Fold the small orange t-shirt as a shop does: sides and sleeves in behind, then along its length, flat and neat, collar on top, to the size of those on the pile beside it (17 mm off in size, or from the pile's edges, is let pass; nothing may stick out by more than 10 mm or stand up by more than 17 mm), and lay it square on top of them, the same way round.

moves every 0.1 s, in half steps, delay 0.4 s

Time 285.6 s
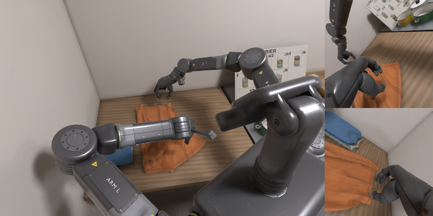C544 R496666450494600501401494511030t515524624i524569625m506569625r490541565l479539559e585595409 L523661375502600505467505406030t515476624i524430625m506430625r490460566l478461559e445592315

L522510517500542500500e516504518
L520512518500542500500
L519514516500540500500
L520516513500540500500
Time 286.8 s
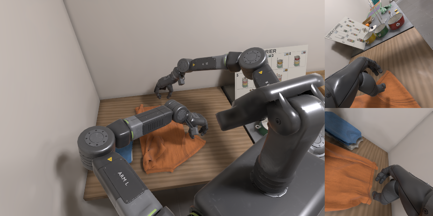C544 R496666450494600501401494511030t515524624i524569625m506569625r490541565l479539559e585595409 L534669384502600500412502452030t515476624i524430625m506431625r490460566l478461559e452606326

L506526501501516502500
L503524501501510502500
L500522500
L499520498
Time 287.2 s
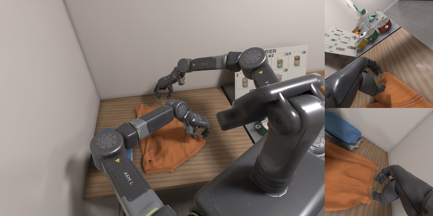C544 R496666450494600501401494511030t515524624i524569625m506569625r490541565l479539559e585595409 L537675387502600500403502476030t515476624i524430625m506431625r490460566l478461559e456616330

L499516498
L501514497
L501512497
L501510497
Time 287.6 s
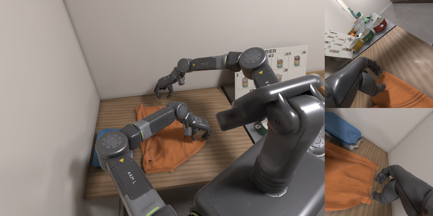C544 R496666450494600501401494511030t515524624i524569625m506569625r490541565l479539559e585595409 L537679387501600500402501482030t515476624i524430625m506430625r490460566l478461559e459619331

L499506498
hold
L499500498
hold
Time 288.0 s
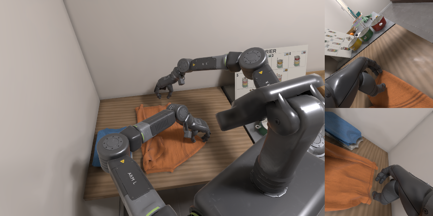C544 R496666450494600501401494511030t515524624i524569625m506569625r490541565l479539559e585595409 L537683387501600500402501482030t515476624i524430625m506431625r490460566l478461559e459622331

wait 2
L498500497
L497502495501500497500
L495504496502500496500
L495506496501498494500
L495506496502498496500
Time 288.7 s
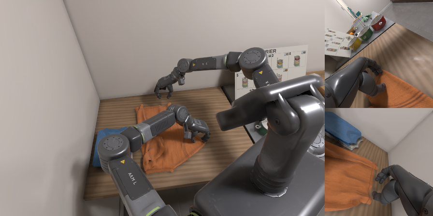C544 R496666450494600501401494511030t515524624i524569625m506569625r490541565l479539559e585595409 L537684387501600500402501482030t515476624i524430625m506431625r490460566l478461559e459622331

L496506498
hold
hold
hold
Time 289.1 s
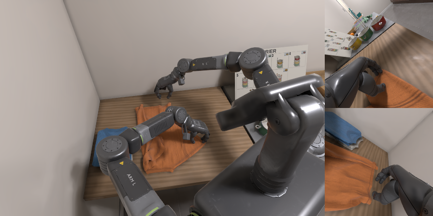C544 R496666450494600501401494511030t515524624i524569625m506569625r490541565l479539559e585595409 L537685387503600501402503482030t515476624i524430625m506430625r490460566l478461559e458624330

L498502497
hold
Lt500502500
Lt500502501
Lt500503501
